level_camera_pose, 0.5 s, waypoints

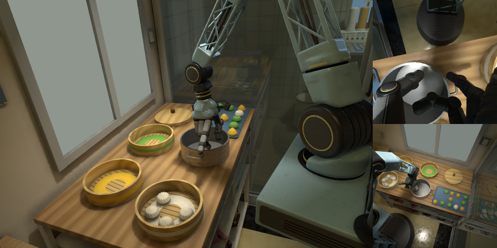R 62 530 896, 14 98 -15, -59 -4 -80, 54, tips 0 -38 175, 30 129 153, 0 39 178, -30 -25 119. Camera 654, -4 45 89, 100 8 0
R516632474514598485441496420054t500500500i500500500m500500500r500500500

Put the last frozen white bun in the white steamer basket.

R536633522513598484432497426053
